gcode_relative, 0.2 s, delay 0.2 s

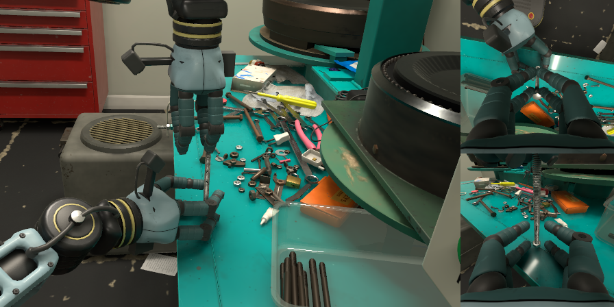R 346 210 31, 77 60 -22, 62 -79 0, 21, tips 19 -19 131, 19 18 131, -19 20 131, -19 -18 131. L 329 209 133, 0 -1 -100, -15 99 -1, 0, tips 19 5 131, 19 -8 131, -19 -10 131, -19 10 131. Camera 293 -324 398, 14 87 -47, 99 -13 6

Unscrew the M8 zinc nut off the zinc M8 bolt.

T1 G91 G1 X0.3 Y-0.2 Z0.3 A-0.1 B0.1 C2.0 S21.1
T2 G91 G1 X0.9 Y6.4 Z-0.1 A0.3 B-0.4 C-20.3 S0.4
